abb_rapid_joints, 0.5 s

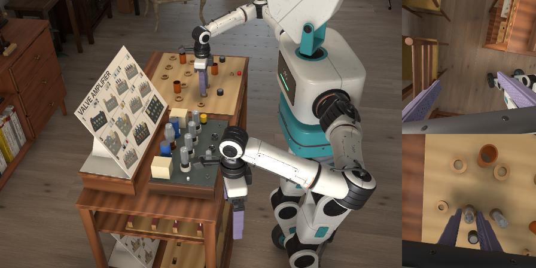R joints 73 85 -82 110 85 -82 43, 373 -439 52, 0 0 -100, -30 -95 0, 33. L joints 121 76 -100 99 -79 108 -156, 400 441 248, 0 0 -100, 0 -100 0, 128. Torso joints 400. Base. Camera 546 1246 1233, -7 -76 -65, -99 12 -4
T_ROB_R: MoveAbsJ [72.7,84.9,-81.6,110.1,85.5,-82.2,43.0], vmax, fine, tool0;
T_ROB_R: g_MoveTo 33.1;
T_ROB_L: MoveAbsJ [120.6,76.1,-100.0,98.8,-79.5,108.3,-156.2], vmax, fine, tool0;
T_ROB_L: g_MoveTo 128.0;
Set_torso [399.7];
Set_base [0.0,0.0,0.0];

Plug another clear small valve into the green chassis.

T_ROB_R: MoveAbsJ [71.5,84.5,-82.3,109.8,84.6,-80.3,43.1], vmax, fine, tool0;
T_ROB_R: g_MoveTo 0.1;
